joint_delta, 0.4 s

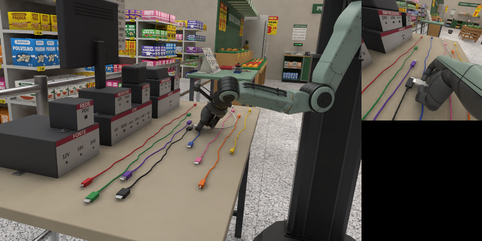R joints 60 15 86 -46 -97 122, 198 -545 3, -1 -47 -88, -100 0 1, 1, tips 22 40 128, 24 69 129, 8 52 79, -13 49 71. Torso joints 653. Base. Camera 1316 -278 341, -92 -28 -25, -30 95 4

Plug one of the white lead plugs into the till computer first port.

R546514588496458398499t503520489i504481489m500502496r500502496 B500500500
